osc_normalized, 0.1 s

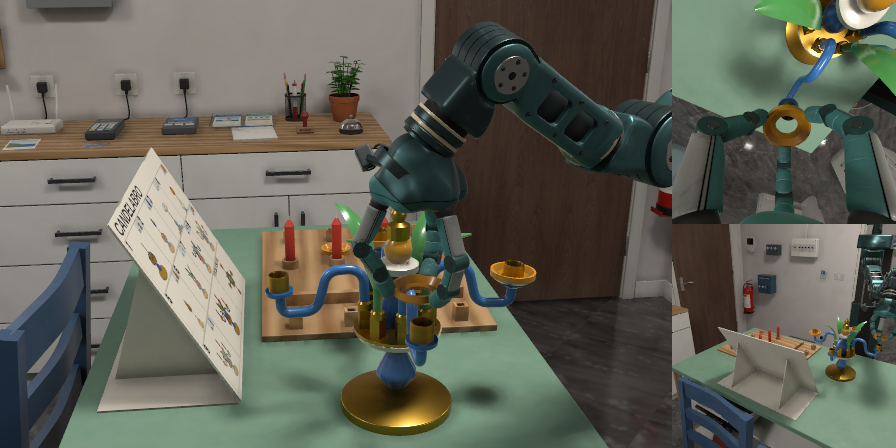R 683 182 244, -1 -2 -100, -100 9 1, 49, tips 0 -29 152, 31 18 152, -29 17 152. Base. Camera 891 913 571, -15 -93 -32, -99 17 -1

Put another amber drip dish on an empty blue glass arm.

[-0.006, 0.002, -0.028, -0.008, 0.002, 0.008, 0.53, 0.000, 0.000, 0.000, 0.000, 0.000, 0.006, 0.000, 0.000, 0.006, 0.000, 0.000, 0.000]
